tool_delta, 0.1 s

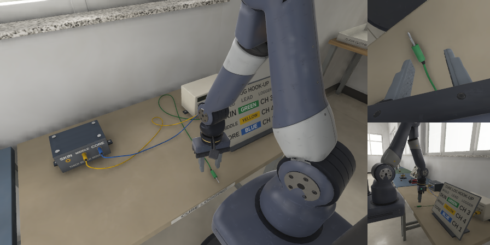R 85 588 443, 2 100 -10, -97 0 -26, 46. Base. Camera 645, 0 66 75, 100 1 0

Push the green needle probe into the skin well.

R505483501502500486500
